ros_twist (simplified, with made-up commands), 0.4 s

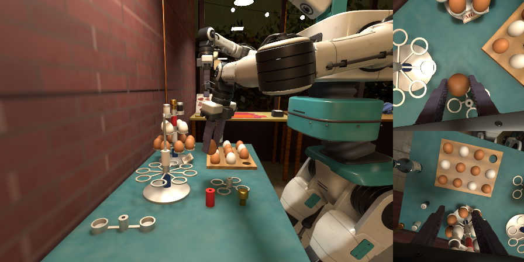R 441 -280 308, 0 0 -100, 0 100 0, 56. L 438 -1 131, 18 -18 -97, -68 -73 1, 43. Base. Camera 483 698 339, 1 -98 -21, -100 0 -1

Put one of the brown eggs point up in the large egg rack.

right_twist: {linear: {x: 0.000, y: 0.000, z: 0.000}, angular: {x: 0.00, y: 0.00, z: 0.00}}
right_gripper: {position: 0.056}
left_twist: {linear: {x: 0.180, y: 0.055, z: -0.038}, angular: {x: 0.00, y: 0.00, z: 0.00}}
left_gripper: {position: 0.040}
cmd_vel: {linear: {x: 0.000, y: 0.000}, angular: {z: 0.000}}
